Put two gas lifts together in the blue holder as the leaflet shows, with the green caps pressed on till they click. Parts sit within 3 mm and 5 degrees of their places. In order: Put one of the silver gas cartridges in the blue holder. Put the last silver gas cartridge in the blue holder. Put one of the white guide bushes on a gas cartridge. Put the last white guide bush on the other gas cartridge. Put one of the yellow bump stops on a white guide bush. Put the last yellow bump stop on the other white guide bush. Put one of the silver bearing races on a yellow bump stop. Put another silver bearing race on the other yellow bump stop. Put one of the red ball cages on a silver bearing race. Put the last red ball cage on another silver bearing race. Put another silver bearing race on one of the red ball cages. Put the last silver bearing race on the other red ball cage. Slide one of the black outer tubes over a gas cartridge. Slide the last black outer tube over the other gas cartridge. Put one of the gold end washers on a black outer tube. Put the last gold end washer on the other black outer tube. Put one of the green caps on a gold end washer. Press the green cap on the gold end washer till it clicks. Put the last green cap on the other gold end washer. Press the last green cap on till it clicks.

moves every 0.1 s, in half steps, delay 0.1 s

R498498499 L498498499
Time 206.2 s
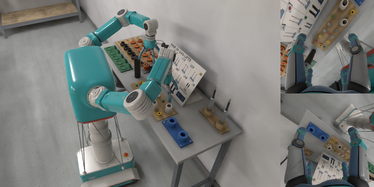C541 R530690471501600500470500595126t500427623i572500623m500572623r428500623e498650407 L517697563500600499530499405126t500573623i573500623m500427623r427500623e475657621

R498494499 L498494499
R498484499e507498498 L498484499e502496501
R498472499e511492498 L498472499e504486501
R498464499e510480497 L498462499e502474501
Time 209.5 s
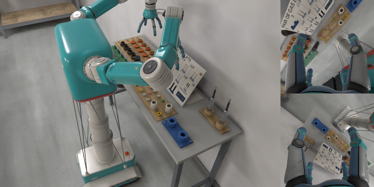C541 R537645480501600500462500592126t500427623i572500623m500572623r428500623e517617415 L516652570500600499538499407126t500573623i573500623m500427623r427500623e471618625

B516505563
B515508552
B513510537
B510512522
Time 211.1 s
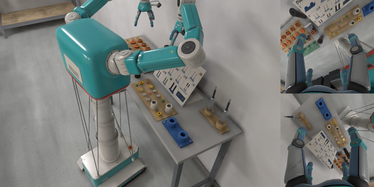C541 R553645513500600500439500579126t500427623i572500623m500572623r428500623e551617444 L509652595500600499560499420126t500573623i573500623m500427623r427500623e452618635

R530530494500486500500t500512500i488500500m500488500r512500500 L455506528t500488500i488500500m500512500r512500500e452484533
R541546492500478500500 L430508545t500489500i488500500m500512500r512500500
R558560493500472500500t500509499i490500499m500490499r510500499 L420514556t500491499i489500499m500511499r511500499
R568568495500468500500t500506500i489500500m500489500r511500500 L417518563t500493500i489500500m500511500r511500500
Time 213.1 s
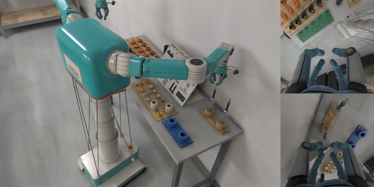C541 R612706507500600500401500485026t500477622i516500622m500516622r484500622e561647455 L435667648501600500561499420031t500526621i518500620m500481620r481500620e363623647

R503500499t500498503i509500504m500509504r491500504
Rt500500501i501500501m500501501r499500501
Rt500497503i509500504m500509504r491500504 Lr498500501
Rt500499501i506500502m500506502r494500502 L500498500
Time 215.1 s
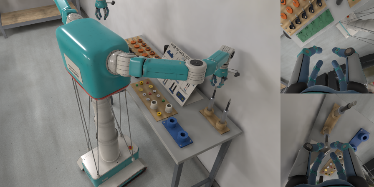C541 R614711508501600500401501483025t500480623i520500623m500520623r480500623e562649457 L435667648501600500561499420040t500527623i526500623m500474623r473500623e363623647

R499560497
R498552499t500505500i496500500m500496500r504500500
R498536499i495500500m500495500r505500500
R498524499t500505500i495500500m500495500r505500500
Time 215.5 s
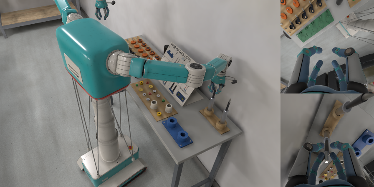C541 R614724508501600500401501483024t500481623i519500623m500519623r481500623e562656459 L435667648501600500560500420040t500527623i526500623m500474623r473500623e363623647

Rt500505500i495500500m500495500r505500500
Rt500505500i495500500m500495500r505500500
Rt500505500i495500500m500495500r505500500
R498498499t500506500i494500500m500494500r506500500
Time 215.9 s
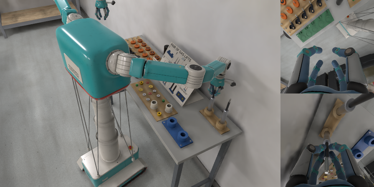C541 R614728508501600500401501483012t500488623i514500623m500514623r486500623e562657459 L435667648501600500560499420040t500527623i526500623m500474623r473500623e363623647

Rt500501500i494500500m500494500r506500500
Rt500502499i498500499m500497499r503500499
Rt500510493i487500491m500486491r514500491
Rt500519488i476500482m500475482r525500482
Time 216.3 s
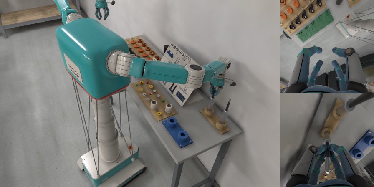C541 R614727508501600500401501483008t500489624i511500625m500511625r489500625e562657459 L435667648501600500561499420040t500527623i526500623m500474623r473500623e363623647

Rt500523484i470500476m500469475r531500475
hold
R498494499i471500478
R500480500r529500477
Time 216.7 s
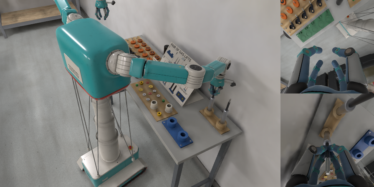C541 R614728508501600500401501483005t500491623i509500622m500510623r490500623e562657459 L435667648501600500561500420040t500527623i526500623m500474623r473500623e363623647

R500462500
R498448499
R496444499
R492450497
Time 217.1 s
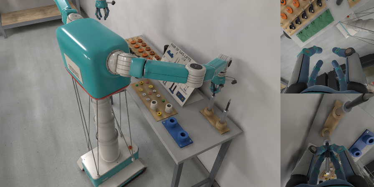C541 R614722508501600500401501483005t500491623i509500622m500510623r490500623e562655458 L435667648500600500561500420040t500527623i526500623m500474623r473500623e363623647

R485460494
R459468485
R432474475e480468437
R414480468e477466430
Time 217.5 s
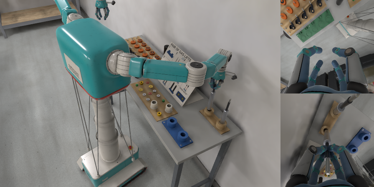C541 R610714507501600500401501483005t500491623i509500622m500510623r490500623e561650453 L436667648500600500560500420040t500527623i526500623m500474623r473500623e363623647

R404484467e469468427
R400488465e467470433
R402488466
R402490466
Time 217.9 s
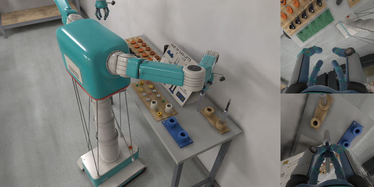C541 R590712499501600500401501483005t500491623i509500622m500510623r490500623e554643437 L435667648500600500560500420040t500527623i526500623m500474623r473500623e363623647

R402494466
R409496469
R417498472500498500500
R426500475
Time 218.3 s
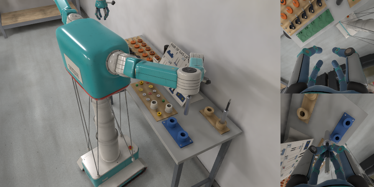C541 R569711492501600501401501483005t500491623i509500622m500510623r490500623e546636425 L435667648500600500561500420040t500527623i526500623m500474623r473500623e363623647

R434502478
R446504480
R455504483
R466502488
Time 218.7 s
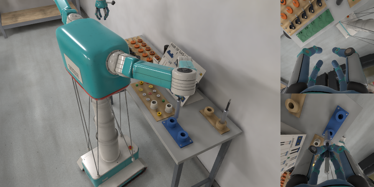C541 R554712487501600501402501482005t500491623i509500622m500510623r490500623e541633420 L435667648500600500561500420040t500527623i526500623m500474623r473500623e363623647

R476500491
R487498495
hold
hold
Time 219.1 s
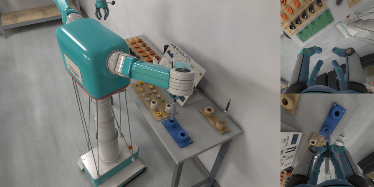C541 R549713485501600501402501483005t500491623i509500622m500510623r490500623e539631418 L435667648501600500560500420040t500527623i526500623m500474623r473500623e363623647

hold
hold
hold
hold
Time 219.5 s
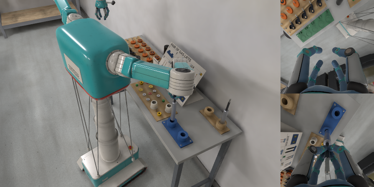C541 R549713485500600501402500482005t500491623i509500622m500510623r490500623e539631418 L435667648501600500561500420040t500527623i526500623m500474623r473500623e363623647

R499504502
R499514504
R499518502
R499516502
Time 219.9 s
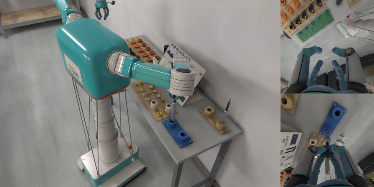C541 R549715486500600501402500482005t500491623i509500622m500510623r490500623e540633419 L435667648501600500561500420040t500527623i526500623m500474623r473500623e363623647

R499514502
R500512500
R499506497498500499500
hold
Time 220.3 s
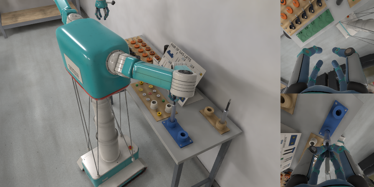C541 R549719486500600501402500482005t500491623i509500622m500510623r490500623e541635420 L435667648501600500561500420040t500527623i526500623m500474623r473500623e363623647

hold
hold
hold
R500510500
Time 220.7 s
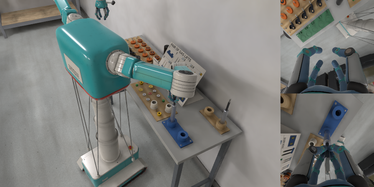C541 R549720486501600500402500482005t500491623i509500622m500510623r490500623e541635420 L435667648501600500561500420040t500527623i526500623m500474623r473500623e363623647

R501524498
R499530497
R499526497
R499518497
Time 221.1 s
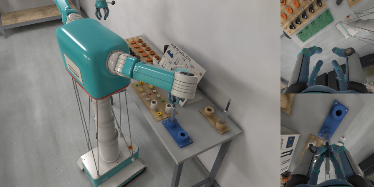C541 R549725486500600500402500482005t500491623i509500622m500510623r490500623e543638421 L435667648501600500561500420040t500527623i526500623m500474623r473500623e363623647

R499512497r530499476
R498504499r530499476
Ri472499479r529499477
hold
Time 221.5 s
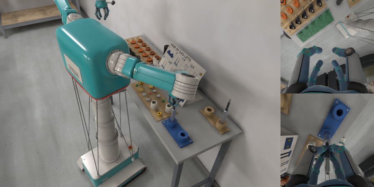C541 R549728485501600500402501482005t500491623i509500622m500510623r490500623e544640421 L435667648501600500561499420040t500527623i526500623m500474623r473500623e363623647

hold
hold
R498500499t500511494i484499491m500483490r517499490
Rt500500499i499500500m500499500r501500500
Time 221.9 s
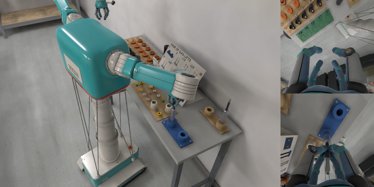C541 R549728485501600500402501482005t500491623i509500622m500510623r490500623e544640421 L435667648501600500561499420040t500527623i526500623m500474623r473500623e363623647

Rt500498500i501500500m500501500r499500500
Rt500497500i503500500m500503500r498500500
Rt500497499i503500499m500503499r497500499
R500500500t500493499i508500499m500508499r492500499
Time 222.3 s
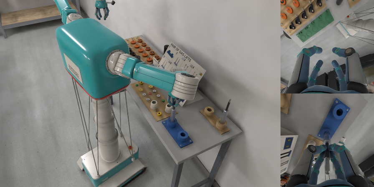C541 R549728485501600500402501482010t500488623i511500623m500512623r488500624e544640421 L435667648501600500561499420040t500527623i526500623m500474623r473500623e363623647

Rt500493500i508500500m500507500
Ri506500501
Ri503500501r497500501
hold
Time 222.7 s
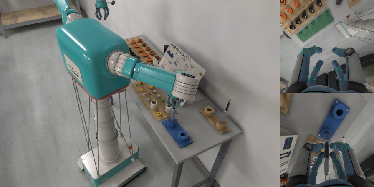C541 R549728485500600500402500482023t500482623i518500623m500518623r482500622e544640421 L435667648501600500561499420040t500527623i526500623m500474623r473500623e363623647

R500486500i501500500
R498464499
R498444499
R498428499
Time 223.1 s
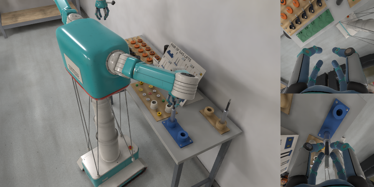C541 R549725486501600500402501482025t500481623i519500623m500519623r480500623e543638421 L435667648501600500561500420040t500527623i526500623m500474623r473500623e363623647

R502426501
R507438498
R525454496
R555464495
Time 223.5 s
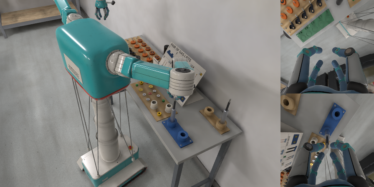C541 R550711485501600500402501482025t500481623i520500623m500519623r480500623e538631418 L435667648501600500561500420040t500527623i526500623m500474623r473500623e363623647

R580474495
R592484493
R598488493502500501500
R601492492e525512524
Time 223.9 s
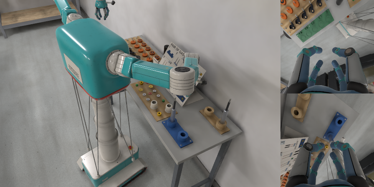C541 R566705484501600500402501482025t500481623i520500623m500519623r480500623e540631419 L435667648501600500561499420040t500527623i526500623m500474623r473500623e363623647

R601494492
R601494492
R600496494
R600498494
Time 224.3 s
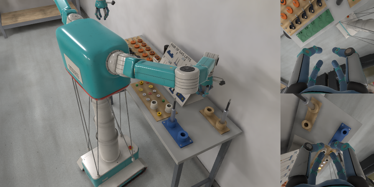C541 R588704483500600500402500482025t500481623i520500623m500519623r480500623e546635425 L435667648501600500561499420040t500527623i526500623m500474623r473500623e363623647

R598500493
R599502492
R595506492
R586508493
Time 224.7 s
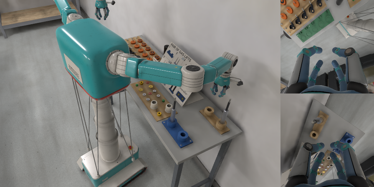C541 R610705482500600500402500482025t500481623i520500623m500519623r480500623e554642436 L435667648501600500561499420040t500527623i526500623m500474623r473500623e363623647

R567510492
R546508496
R525504494
R510500497
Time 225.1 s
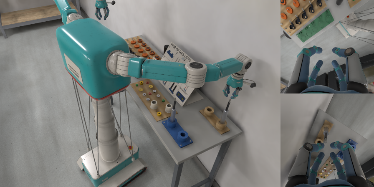C541 R626707481500600500402500482025t500481623i520500623m500519623r480500623e560647450 L435667648501600500561500420040t500527623i526500623m500474623r473500623e363623647

hold
hold
hold
hold
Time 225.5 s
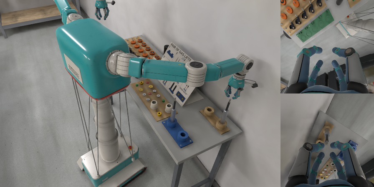C541 R627707481501600500402501482025t500481623i520500623m500519623r480500623e560648451 L435667648501600500561500420040t500527623i526500623m500474623r473500623e363623647

R501518498
R501540498
R500558500
R500564500
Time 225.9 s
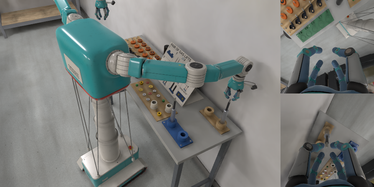C541 R627712481501600500402501482025t500481623i520500623m500519623r480500623e560650452 L435667648501600500561499420040t500527623i526500623m500474623r473500623e363623647

R498558499
R498548499t500504500i496500500m500496500r505500500
R498534499t500505500i495500500m500495500r506500500
R500522500
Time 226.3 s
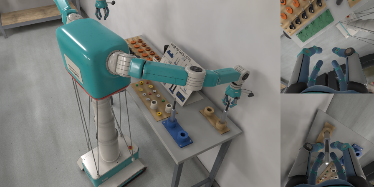C541 R627725481501600500402501482024t500481623i519500623m500519623r481500623e561656454 L435667648501600500561499420040t500527623i526500623m500474623r473500623e363623647

R499510497t500505500i495500500m500495500r506500500
Rt500505500i495500500m500495500r506500500
Rt500505500i495500500m500495500r506500500
Rt500505500i495500500m500495500r507500499
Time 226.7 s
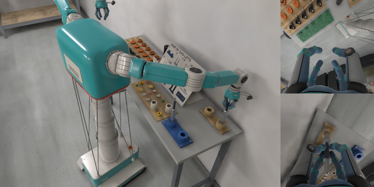C541 R627728481501600500402501482012t500488623i514500623m500513623r487500624e561658455 L435667648501600500561499420040t500527623i526500623m500474623r473500623e363623647

Rt500500499i494500500m500498500r502500499
Rt500504498i493500497m500493497r508500496
Rt500513492i482500488m500481488r520500487
Rt500520487i474500479m500472479r530500478
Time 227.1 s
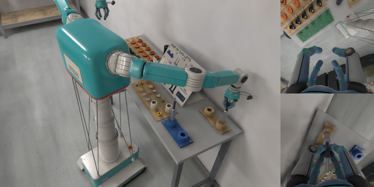C541 R627728481501600500402501482009t500489623i511500624m500511624r489500624e561658455 L435667648501600500561499420040t500527623i526500623m500474623r473500623e363623647

R500494500t500516490i478500484m500477484r525500483
R500480500t500515491i479500486m500478485r524500484
R498462499i478500485m500477485r525500483
R498448499t500518489i475500482m500474482r528500480
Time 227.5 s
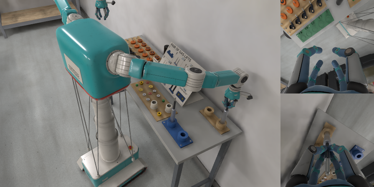C541 R627727481501600500402501482005t500491622i510500623m500510623r490500623e561658455 L435667648500600500561500420040t500527623i526500623m500474623r473500623e363623647

R496444499t500520487i473500479m500472479r530500477
R492450497t500520486i472500477m500471477r531500475
R483460494
R459470485i472500478
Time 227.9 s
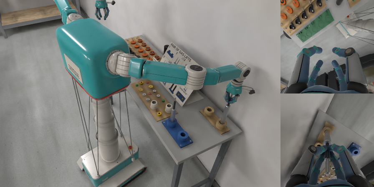C541 R627717481501600500402501482005t500491623i510500623m500510623r491500623e560652451 L435667648501600500561500420040t500527623i526500623m500474623r473500623e363623647

R432476475
R412480468
R404482467
R401486468
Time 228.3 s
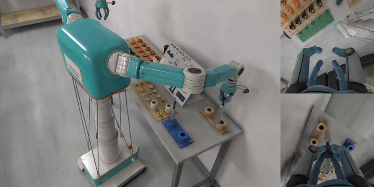C541 R614713476501600500402501482005t500491622i509500622m500510623r491500623e554645436 L435667648500600500561500420040t500527623i526500623m500474623r473500623e363623647

R401490468
R401492468
R404492467
R407496468
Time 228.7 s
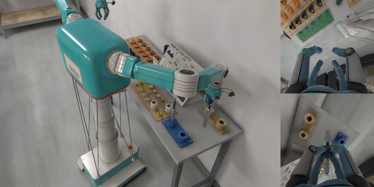C541 R592712469501600500402501483005t500491622i509500622m500510623r491500623e542635420 L435667648500600500561500420040t500527623i526500623m500474623r473500623e363623647

R415498471
R426500475
R435502478
R445504482
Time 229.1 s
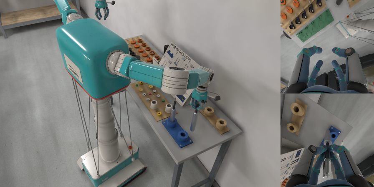C541 R574712462501600501402501483005t500491622i509500622m500510623r491500623e530626413 L435667648500600500561500420040t500527623i526500623m500474623r473500623e363623647

R455502483
R466500488
R476500491
R487500495
